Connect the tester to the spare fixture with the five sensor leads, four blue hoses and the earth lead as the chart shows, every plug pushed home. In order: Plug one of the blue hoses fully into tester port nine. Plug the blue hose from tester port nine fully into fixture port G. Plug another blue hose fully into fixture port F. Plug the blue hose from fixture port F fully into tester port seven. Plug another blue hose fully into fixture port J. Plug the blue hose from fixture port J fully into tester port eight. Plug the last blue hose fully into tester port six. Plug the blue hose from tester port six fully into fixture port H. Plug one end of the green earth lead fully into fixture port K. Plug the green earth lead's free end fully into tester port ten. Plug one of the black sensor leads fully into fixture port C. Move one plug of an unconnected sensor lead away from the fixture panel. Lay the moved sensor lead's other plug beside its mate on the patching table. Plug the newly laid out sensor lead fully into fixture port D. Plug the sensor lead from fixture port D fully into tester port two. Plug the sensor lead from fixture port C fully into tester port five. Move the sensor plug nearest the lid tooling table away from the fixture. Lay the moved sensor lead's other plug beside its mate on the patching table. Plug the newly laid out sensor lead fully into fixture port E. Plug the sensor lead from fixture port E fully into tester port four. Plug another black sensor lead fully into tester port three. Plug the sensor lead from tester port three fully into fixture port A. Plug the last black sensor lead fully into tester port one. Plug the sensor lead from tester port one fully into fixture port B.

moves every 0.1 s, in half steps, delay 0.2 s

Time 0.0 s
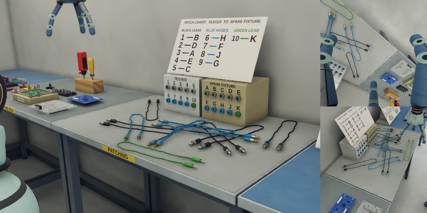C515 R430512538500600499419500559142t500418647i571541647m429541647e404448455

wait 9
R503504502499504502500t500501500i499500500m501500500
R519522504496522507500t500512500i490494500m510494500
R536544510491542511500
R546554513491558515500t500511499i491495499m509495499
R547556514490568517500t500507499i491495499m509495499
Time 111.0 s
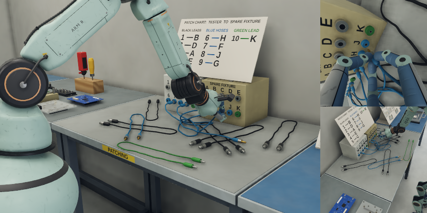C515 R551591548552556564449581471007t500489646i511503644m489503644e478480493

hold
R507498503503502499500
R515494506504504495500
R510498506
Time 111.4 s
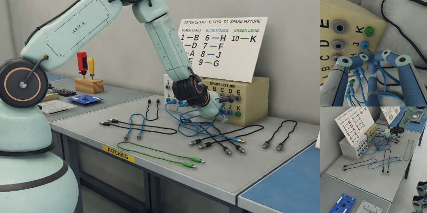C515 R552592548552556564449581471007t500489646i511503644m489503644e479481494

R503502508
R501504509
R502504507
R502502505
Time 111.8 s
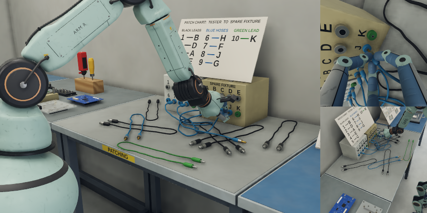C515 R554592550555554564450583473007t500489646i511503644m489503644e479482495

R503500503
hold
R504500501
hold
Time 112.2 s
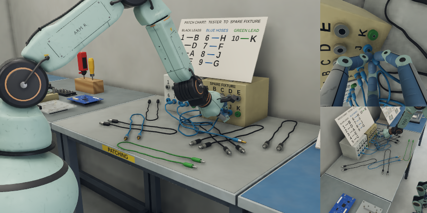C515 R555592551555553564450583473007t500489646i511503644m489503644e479483495

hold
hold
R506500507
R510498513
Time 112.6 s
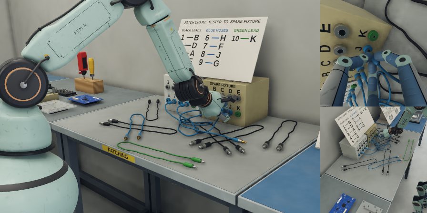C515 R555592551555554564450583473007t500489646i511503644m489503644e480483495

R508498512
R504500506
hold
hold
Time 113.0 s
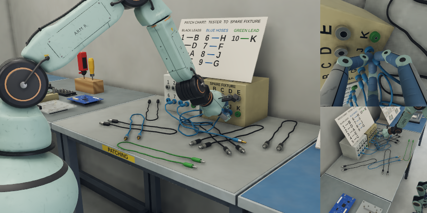C515 R556592552555554564450583473006t500490646i511503644m489504644e480484496

R501500503t500499500i493499497m507498497
R500500500t500499500i499500500m501500500
R497500497499500502500t500498500i502501500m498501500
R495500496499498504500t500496500i503502500m497502500
R490502492496496505500
R490500487493496506500
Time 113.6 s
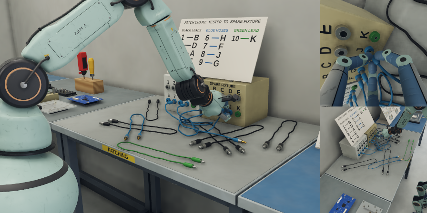C515 R556592552554554564450582473009t500488646i513503644m488504645e480483496

R493500491t500498500m501500500
Rt500496500i500502501m500502501
Ri500503502m499503502
Ri501503502m498503502
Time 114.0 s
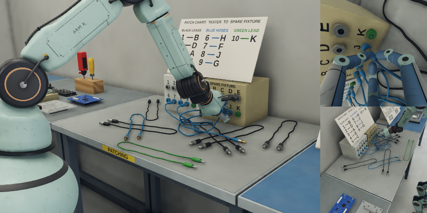C515 R554592550551558564448580469015t500485646i515505644m486506644e479482494

Rt500504500i489496499m510495499
Ri481490489m518490489
Ri481490488m518490488
Ri482491487m518491487
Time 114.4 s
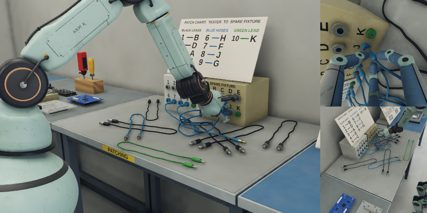C515 R554592550551558564448580469017t500482646i514507646m486508646e479482494

Rt500502501i481493487m519493487
Rt500504501i480495487m520494487
Rt500505500
Rt500506499
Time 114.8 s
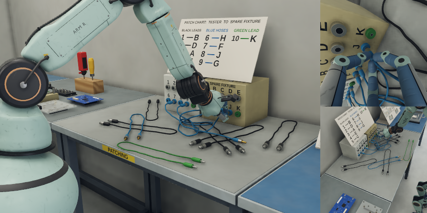C515 R554593550551558564448580469006t500485647i509502643m491502643e479482494

Rt500506497
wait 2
R504500506
R509500510
R512500513
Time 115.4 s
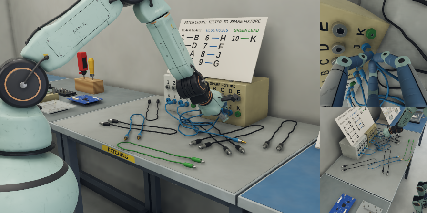C515 R554592550551558564448580469005t500487647i508503643m492503643e479482494

R516500515t500498500
R517500517t500496500
R517500517500500500500t500495500
R515500517t500496500
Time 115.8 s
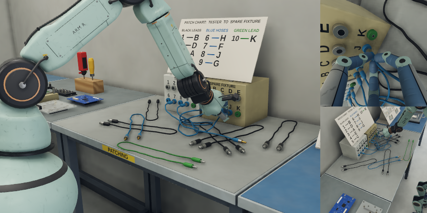C515 R555592551551558563448579469005t500487646i508505643m492505643e479482495

Rt500499500
Rt500502500
hold
Rt500495500i501501501m500501500
R508500507i513507505m487508504
R502502501i515508505m485508505
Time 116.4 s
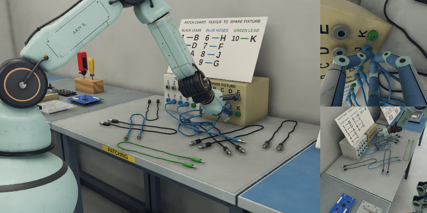C515 R555592552550559563447579469007t500485646i509505643m492505643e479483495

R495506496i513506504m485507504
R493502491i503501501m496502501
R492496488i497499499m502499499
R489490485i496498499m505497499
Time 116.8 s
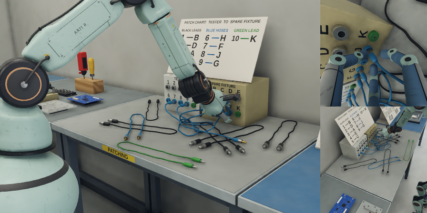C515 R555593552551558563448579469031t500479647i522512648m479512647e479483495

R478478474
R470466462499502504500
R471466463494514515500
R482472469489528528500
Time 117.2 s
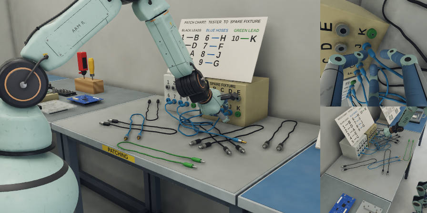C515 R552590548551558563448579469028t500479647i519511647m481511647e477479493

R488478476486536531500
R492480477483542528500
R493482478482546523500
R493486480482548519500
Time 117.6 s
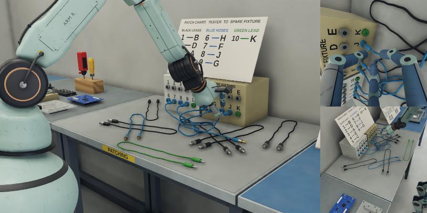C515 R548584540550570550431568475027t500479647i519511647m482511647e468469490

R495490481482546512500
R498492482484544509500
R498496482486546503500
R496498481485550501500
